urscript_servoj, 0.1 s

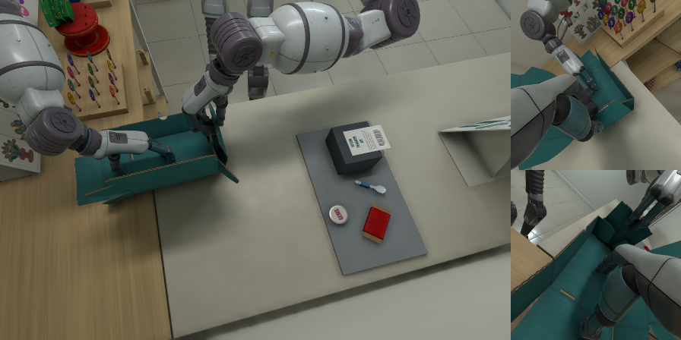R joints 76 46 -85 76 116 -63 -97, 685 -221 841, 12 7 -99, -34 94 2, 116, tips 23 -10 151, 30 121 156, 6 130 154. L joints 61 28 -59 107 54 -81 -11, 607 -19 951, 6 25 -97, -31 92 22, 0, tips 23 -47 152, 30 -68 154, 5 -68 155. Torso joints 547. Base. Camera 1036 75 1633, -40 2 -92, -4 100 4
servoj([1.3186, 0.7965, -1.4790, 1.3263, 2.0292, -1.0998, -1.6934]) # right
rq_move(7) # right
set_thumb([0.023, -0.010, 0.151]) # right
set_index([0.030, 0.121, 0.156]) # right
set_middle([0.006, 0.130, 0.154]) # right
servoj([1.0593, 0.4931, -1.0309, 1.8675, 0.9422, -1.4166, -0.1925]) # left
rq_move(254) # left
set_thumb([0.023, -0.047, 0.152]) # left
set_index([0.030, -0.068, 0.154]) # left
set_middle([0.005, -0.068, 0.155]) # left
set_torso([0.547])
set_base([0.000, 0.000, 0.0000])

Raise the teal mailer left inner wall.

servoj([1.3099, 0.7909, -1.4809, 1.3135, 2.0261, -1.0962, -1.7100]) # right
rq_move(40) # right
set_thumb([0.024, -0.008, 0.151]) # right
set_index([0.032, 0.115, 0.157]) # right
servoj([1.0015, 0.5606, -0.9829, 1.9163, 0.9668, -1.3171, -0.2242]) # left
rq_move(255) # left
set_thumb([0.023, -0.049, 0.151]) # left
set_index([0.030, -0.066, 0.154]) # left
set_middle([0.005, -0.067, 0.154]) # left
set_torso([0.546])
set_base([0.000, 0.000, -0.0001])
